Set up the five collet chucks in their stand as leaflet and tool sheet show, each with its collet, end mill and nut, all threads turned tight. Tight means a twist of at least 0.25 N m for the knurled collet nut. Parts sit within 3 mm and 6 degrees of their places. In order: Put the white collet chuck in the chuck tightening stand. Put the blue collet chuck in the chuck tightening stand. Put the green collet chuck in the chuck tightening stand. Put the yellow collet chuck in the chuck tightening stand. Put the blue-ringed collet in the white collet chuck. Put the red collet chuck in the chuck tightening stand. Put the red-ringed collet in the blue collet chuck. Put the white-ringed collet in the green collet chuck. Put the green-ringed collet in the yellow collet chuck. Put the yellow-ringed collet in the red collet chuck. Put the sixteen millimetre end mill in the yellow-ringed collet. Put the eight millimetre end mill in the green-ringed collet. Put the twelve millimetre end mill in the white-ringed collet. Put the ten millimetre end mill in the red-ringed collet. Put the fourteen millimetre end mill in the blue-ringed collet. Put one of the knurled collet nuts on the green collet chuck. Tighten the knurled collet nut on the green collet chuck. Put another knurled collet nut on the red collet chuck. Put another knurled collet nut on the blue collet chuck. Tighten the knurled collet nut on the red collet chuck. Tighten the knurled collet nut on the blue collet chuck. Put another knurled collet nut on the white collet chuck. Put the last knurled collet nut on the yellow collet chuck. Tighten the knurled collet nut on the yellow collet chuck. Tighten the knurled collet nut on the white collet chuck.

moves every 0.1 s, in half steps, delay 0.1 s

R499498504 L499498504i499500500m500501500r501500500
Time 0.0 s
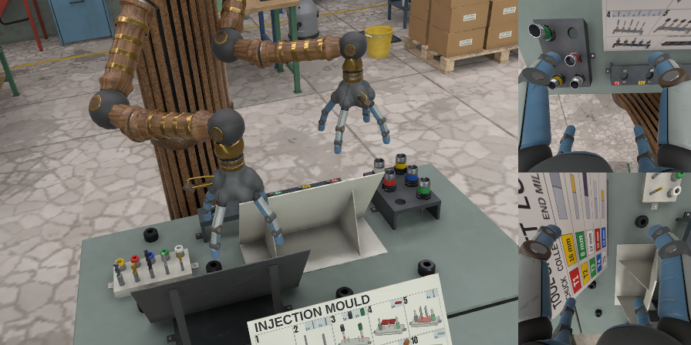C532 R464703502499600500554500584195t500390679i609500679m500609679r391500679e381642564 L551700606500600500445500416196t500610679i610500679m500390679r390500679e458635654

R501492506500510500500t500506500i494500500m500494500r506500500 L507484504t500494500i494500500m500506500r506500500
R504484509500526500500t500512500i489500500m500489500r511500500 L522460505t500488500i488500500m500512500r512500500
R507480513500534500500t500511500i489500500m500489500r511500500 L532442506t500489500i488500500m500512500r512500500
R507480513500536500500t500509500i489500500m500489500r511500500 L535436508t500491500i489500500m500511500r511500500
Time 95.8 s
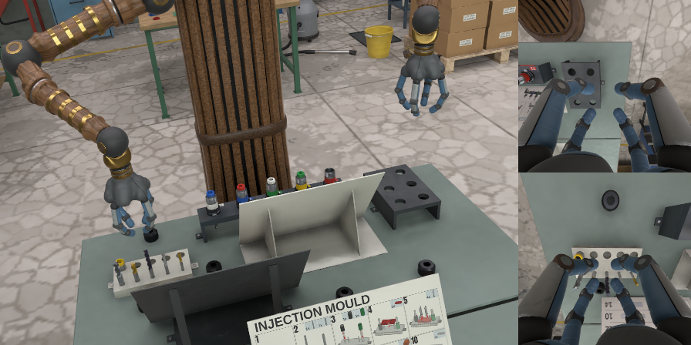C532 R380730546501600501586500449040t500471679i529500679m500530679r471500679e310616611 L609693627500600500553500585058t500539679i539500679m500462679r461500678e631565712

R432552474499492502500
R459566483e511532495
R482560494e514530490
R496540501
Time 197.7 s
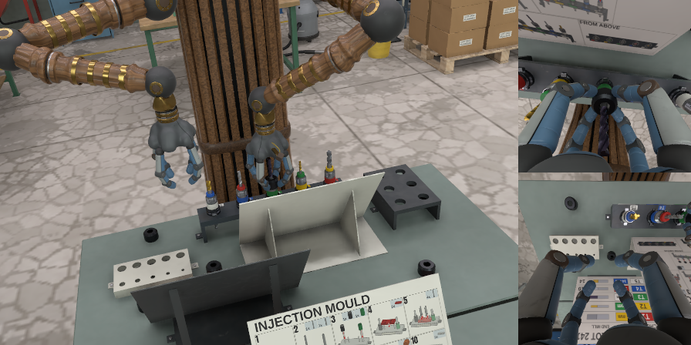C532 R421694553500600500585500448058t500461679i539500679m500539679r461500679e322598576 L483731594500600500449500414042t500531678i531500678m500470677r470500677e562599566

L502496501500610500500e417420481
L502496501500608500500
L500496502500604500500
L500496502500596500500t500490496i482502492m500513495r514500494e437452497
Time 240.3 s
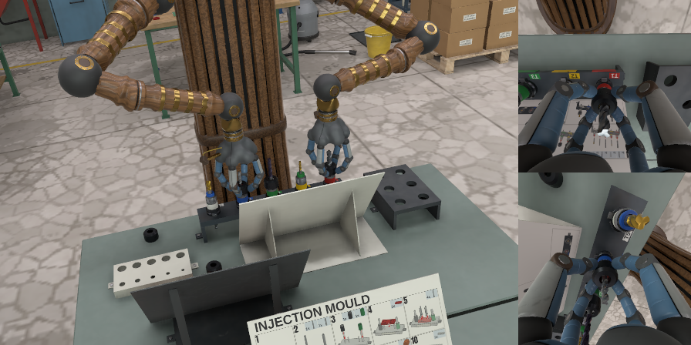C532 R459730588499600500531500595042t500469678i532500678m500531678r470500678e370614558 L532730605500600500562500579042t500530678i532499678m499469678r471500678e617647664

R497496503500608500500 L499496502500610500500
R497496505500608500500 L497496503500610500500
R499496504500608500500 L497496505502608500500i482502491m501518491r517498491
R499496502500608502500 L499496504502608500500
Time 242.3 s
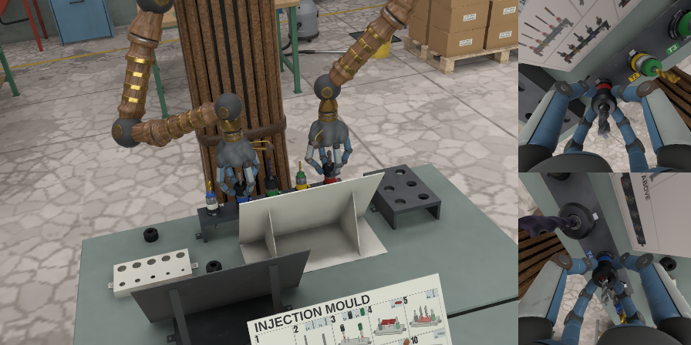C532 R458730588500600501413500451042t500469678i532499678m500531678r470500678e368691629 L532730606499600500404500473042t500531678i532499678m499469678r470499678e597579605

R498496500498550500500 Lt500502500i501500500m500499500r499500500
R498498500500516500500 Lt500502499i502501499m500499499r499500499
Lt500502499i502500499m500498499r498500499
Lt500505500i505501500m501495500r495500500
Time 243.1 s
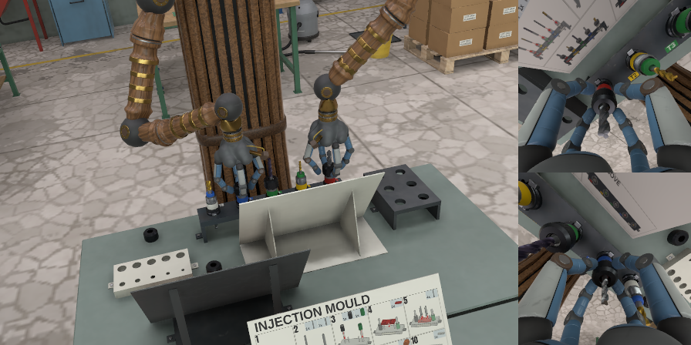C532 R458730588500600501402500480042t500469678i532499678m500531678r470500678e373695635 L532730605499600500404500474057t500538679i538500678m500461678r462499678e597579605

Rt500499500i501500500m500501500r499500500 L500500502500446500500e539534532
R500498500498486500500t500499500i502500500m500502500r499500500 L500498502500408500500
R500498502498444500500t500498499i503500499m500503499r499500499e469474450 L501498504500394500500
R499498502500406500500t500496499i504500500m500504500r497501499 L499500502500392498500
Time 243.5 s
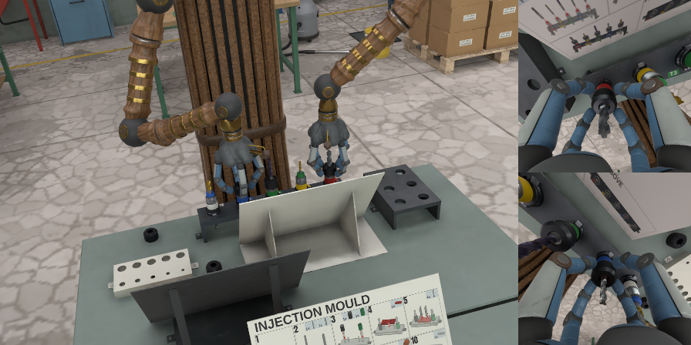C532 R459730588500600500404500472047t500466679i534499679m500533678r467499679e372694634 L532730606499600501427500432058t500539679i539500679m500462679r461500679e605585611

R498500500500392498500 L498500500500392498500
R496500501501390498500t500498500 L498500500500392500500
R497498503502388500500i502500500m500502500r497500500 L499500502500392500500
R499498504501388498500t500499501i502501500m500502501r498500501e463424402 L499498504500392498500
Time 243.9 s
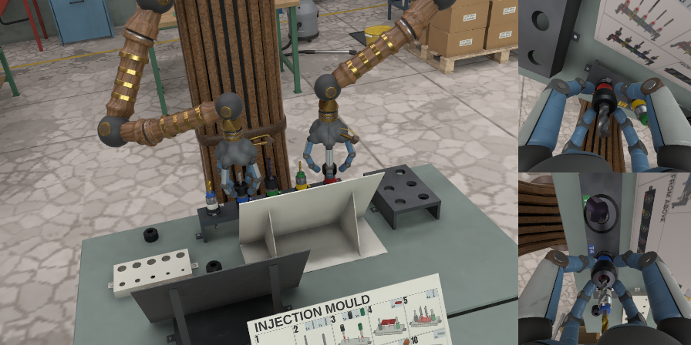C532 R458730588499600500454500411054t500463678i537499679m500536678r464500678e362683616 L532730605499600501500501400058t500539679i539500679m500462679r461500679e616601626

R501498504501390498500r498500501 L499498502500392498500
R499498502501390498500m500502501 L499500502498392499500e513590571
R499500502501390498500 L499500502498392499500
R499500502501390498500r499500500 L499500502500392500500
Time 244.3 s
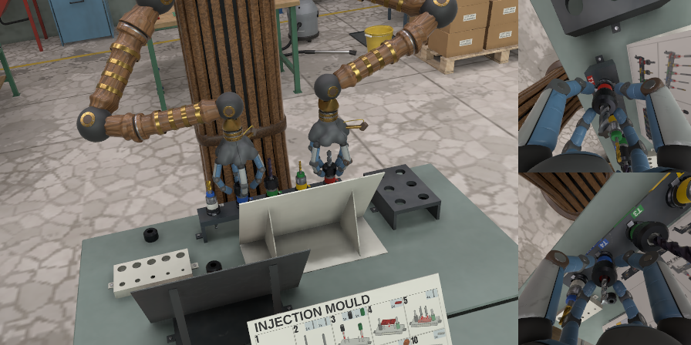C532 R459730588499600500534500406057t500462679i539500679m500538679r462500679e355667596 L532730606499600500574501433058t500539679i539500679m500462679r461500679e621620641

R499498502500390500500 L499500502500392498500
R499498502500390500500e510410423 L499500502500392498500
R497500503502390500500 L497500503500392498500
R498498500502392500500 L499500502500392498500
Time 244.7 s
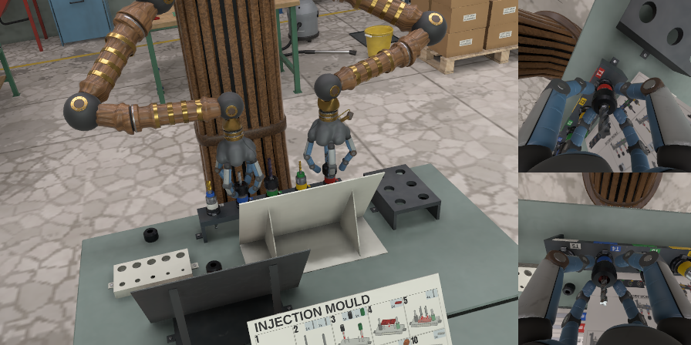C532 R459730588499600499593500463057t500462679i539500679m500538679r461500679e356649580 L532730606499600501600501509058t500539679i539500679m500462679r461500679e620639657

R499498502501392498500 L498498500500392498500
R499498502501392498500 L499500502500392500500
R497498503500392500500e537414448 L499500502500392498500
R499498502500392500500 L499500502500392498500
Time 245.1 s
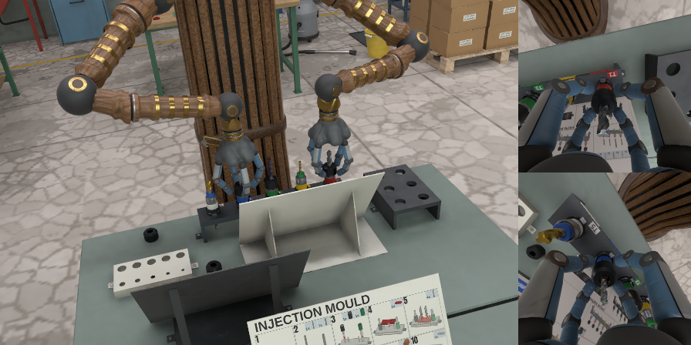C532 R459730588500600500590500543057t500462679i539500679m500539679r461500679e361631567 L532730606499600501560500580058t500539679i539500679m500462679r461500679e612657672

R500498500502392500500 L497500503500392498500
R498498500502392500500 L497500503500392498500e420582553
R497498503500392498500 L499498502500394498500
R499498502500392498500e557422472 L499498502500394498500
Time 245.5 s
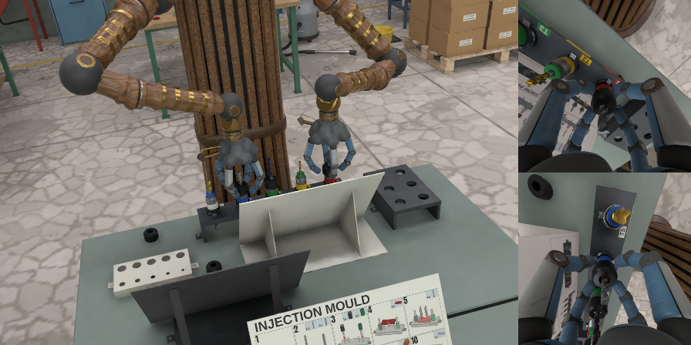C532 R459730588500600500529500596057t500462679i539500679m500539679r461500679e371613558 L532730606499600500482499598058t500539679i539500679m500462679r461500679e597675685

R499498502500392500500 L497500503500392498500
R500498502500392500500 L497500503501392498500
R499498502500392500500 L499500502501392498500
R499498502502394500500 L499500502500394498500
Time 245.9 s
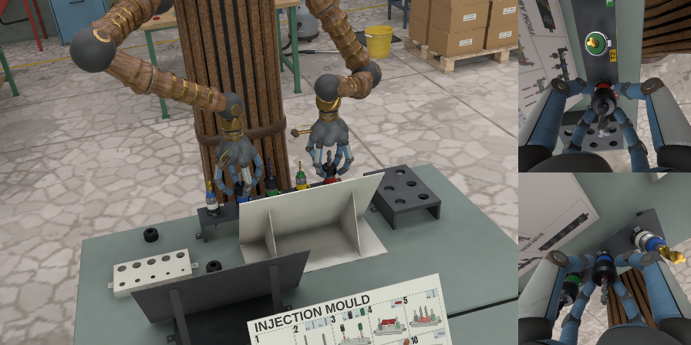C532 R459730588500600500449500586057t500462679i539500679m500539679r461500679e384597552 L532730606499600501415499553058t500539679i539500679m500462679r461500679e578689695

R499498502502400500500 L499498502500400498500e451522508
R499500502500404500500 L499498502501408498500t500498500i497500500m500502500r502500500e484506496
R499500502500406500500e574442500 L500500502500442498500t500495500i495500500m500505500r505500500e504498493
R500498500500408500500t500501500 L499500502500480498500i495500500e513496493
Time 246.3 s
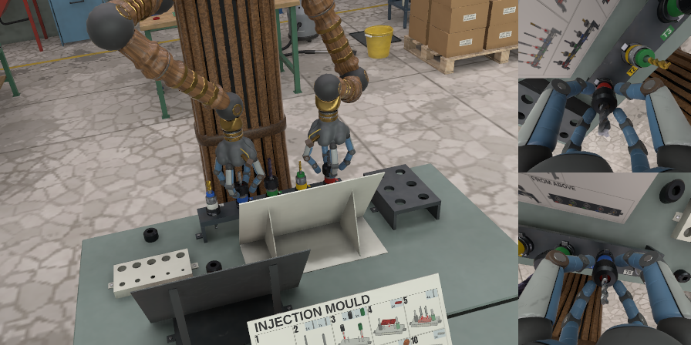C532 R458730588500600500404500527057t500462679i539500679m500539679r461500679e399583550 L532730606500600501401500484056t500538679i538500679m500462679r462500679e567694697

R500498502500432500500t500505500i496500500m500495500r504500500e538470503 L499498502500498500500t500495500i494500500m500505500r505500500e518494491
R499498502500470500500t500505500e498498500 Lt500499500i498500500m500501500r501500500e520492491
Rt500505500i496500500r504500500e481510499 L498498500500518500500t500495498i492500497m500507497r507500497e544480485
Rt500504500i496500500m500495500r504500500 L496498501500546500500t500489495i485500493m500514494r514500494
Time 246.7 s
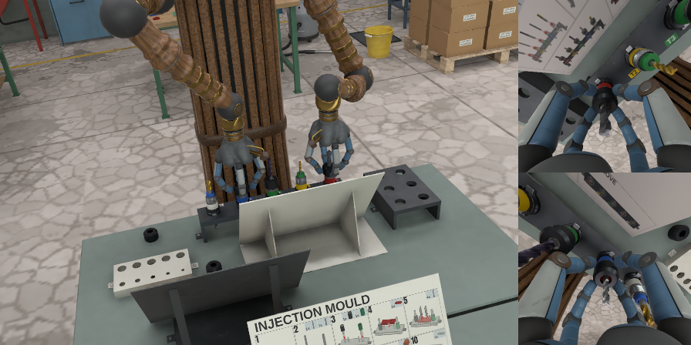C532 R459730588499600500401499487049t500466679i536500679m500535679r464500679e408577551 L532730606500600501402500482047t500534679i533500679m500467679r467500679e570693696

Ri496500500r504500500e487510499 L499500502500562500500t500486493i479501489m500519490r519500490
R499500502500518500500t500501500i499500500m501500500r501500500 L501498504498572500500i481502491r517500492
R499500502500560500500t500505497i494500497m501493496r505500497 L499498502499590502500m500517492
R499500502500594500500t500510495i487500494m500485493r512500494 L499498502500604502500
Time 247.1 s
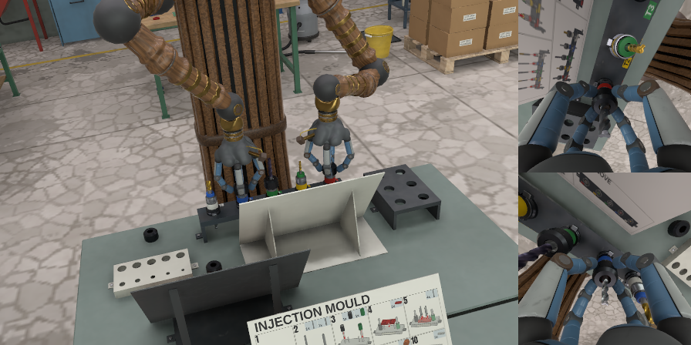C532 R459730588499600500400499498045t500468679i534500679m500533679r467500679e404580550 L532730606500600500405500531042t500532678i531499678m500470677r470500677e584686692

R497500503500608500500t500514493i481500491m499480490r517500491 L499498502500610500500
R497498503500610500500m498480491r516500493 L499498502500610500500
R497498503500610500500i483501492 L499496504500610502500
R499498504500604500500 L499496504500606502500
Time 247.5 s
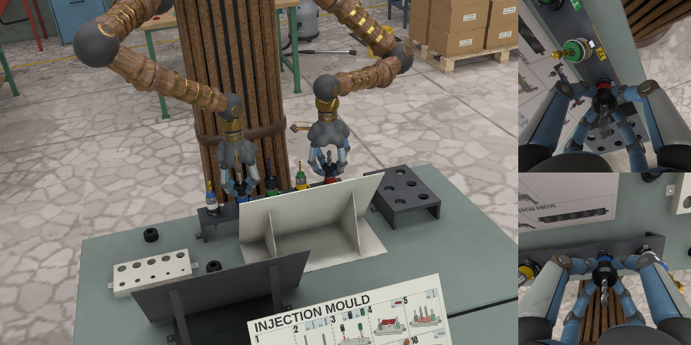C532 R459730588500600501430499571041t500470678i531499678m500531678r470500677e388593551 L532730605501600500458500591042t500531678i531499678m500470677r470500677e602671681

R499498504498594500500 L499498504500596502500
R499498504498588500500 L499498504502588501500e537438450
R499498504500592500500 L499496504502592500500e531442451
R499498502500602500500 L499498504500602500500
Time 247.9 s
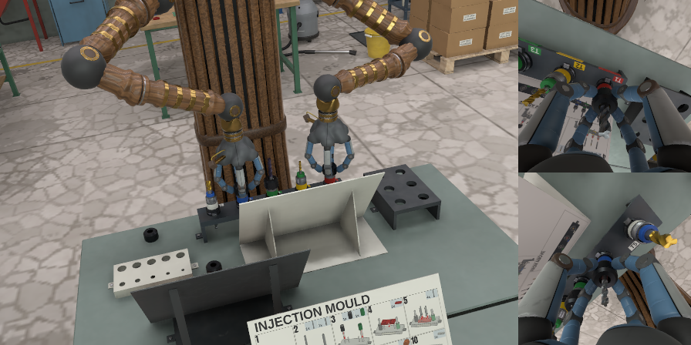C532 R459730588500600500494500600041t500470678i531500678m500531678r470499677e375608556 L532730605500600500528500596042t500531678i531499678m500470677r470500677e614655670

R499496504500608500500 L499498504500608502500
R499498504500608502500 L499496504500610502500
R499498502500608502500m498481491 L499496504502610500500
R499496502500608500500 L499498504502610500500
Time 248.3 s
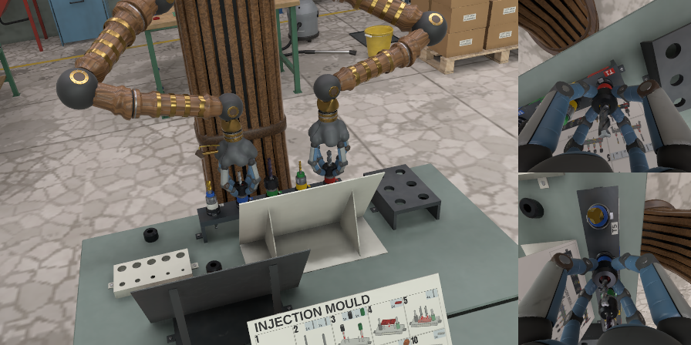C532 R458730588500600501568500573041t500470678i531500678m500531678r470500677e364625564 L532730605500600500589500545042t500531678i531499678m500470677r470500677e620638657

R499498502500608500500e471576550 L499498504500610500500
R499498502500608500500 L501496504500610500500
R500496502500608502500 L501496504502610500500i482503491m501517492
R500498502500608502500 L500498502502608500500
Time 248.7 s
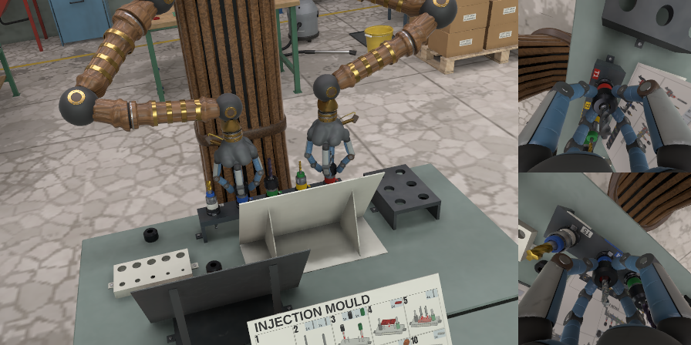C532 R458730588500600501600500499041t500470678i531500678m500531678r470500677e356642575 L532730606500600500594500465042t500531678i531499678m499470677r470500677e621620641

R499498502498600500500e495560547 L500496502500602500500
R499496502498590500500 L501496504500592500500
R500498502500588500500e502556549 L500498502500588500500
R500498502500596500500 L500496502500596500500
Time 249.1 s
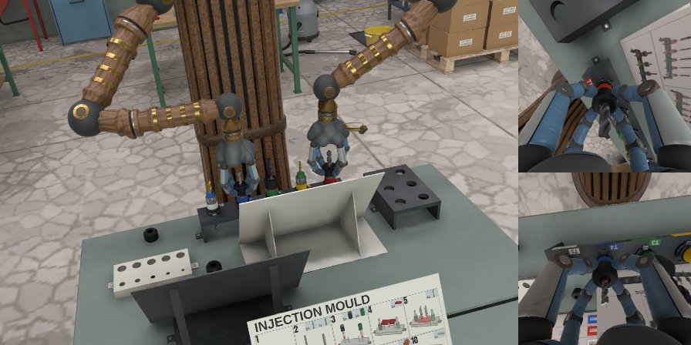C532 R458730588500600500573500432041t500470678i531500678m500531678r470499677e354657587 L532731606500600500545500411042t500532678i531500678m500470677r470500677e616604627

R500498502500604500500 L500496502500604500500
R499498502500608500500i484501492m497481490r516502492 L499498502500608500500
R498498500500606500500 L498498500500608500500
R500498500500602500500 L498496500500604500500
